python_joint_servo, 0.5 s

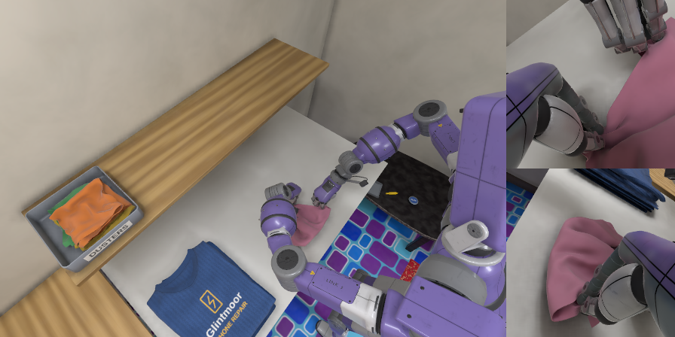R joints 108 53 -121 111 94 -24 -28, 400 -117 830, -4 1 -100, 26 97 0, 0, tips 14 43 124, 21 49 125, 3 49 125, -13 47 121. L joints 88 13 -90 62 101 -48 -51, 510 -64 796, -4 2 -100, -3 100 2, 0, tips 16 -38 125, 21 -51 126, 4 -50 125, -13 -47 121. Torso joints 452. Base. Camera 304 435 1826, 36 -42 -83, -76 -65 0
right.servo_j([1.882, 0.929, -2.107, 1.933, 1.635, -0.423, -0.485])
right.gripper.move(0.000)
right.move_thumb(0.014, 0.043, 0.124)
right.move_index(0.021, 0.049, 0.125)
right.move_middle(0.003, 0.049, 0.125)
right.move_ring(-0.013, 0.047, 0.121)
left.servo_j([1.540, 0.229, -1.579, 1.077, 1.759, -0.837, -0.893])
left.gripper.move(0.000)
left.move_thumb(0.016, -0.038, 0.125)
left.move_index(0.021, -0.051, 0.126)
left.move_middle(0.004, -0.050, 0.125)
left.move_ring(-0.013, -0.047, 0.121)
torso.move(0.452)
base.move(0.000, 0.000, 0.000)

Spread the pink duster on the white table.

right.servo_j([1.882, 0.929, -2.106, 1.932, 1.639, -0.424, -0.488])
right.move_thumb(0.021, 0.083, 0.098)
right.move_index(0.018, 0.024, 0.111)
right.move_middle(0.006, 0.036, 0.118)
right.move_ring(-0.013, 0.048, 0.121)
left.servo_j([1.534, 0.226, -1.581, 1.071, 1.759, -0.837, -0.898])
left.move_thumb(0.022, -0.085, 0.097)
left.move_index(0.018, -0.023, 0.111)
left.move_middle(0.005, -0.038, 0.118)
